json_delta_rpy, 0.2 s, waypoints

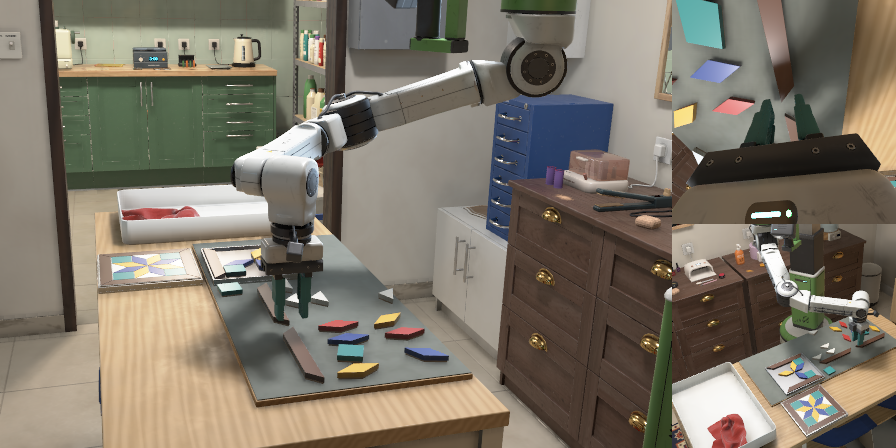R 428 548 57, 0 0 -100, 50 87 0, 30. Base. Camera -450 1380 565, 66 -70 -28, -72 -69 2

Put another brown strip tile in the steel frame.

{"arm": {"position": {"x": -63.6, "y": 41.8, "z": -4.6}, "rotation": {"roll": -0.2, "pitch": -0.2, "yaw": 0.0}}, "base": {"forward": 0.0, "left": 0.1, "turn_left": 0.0}}
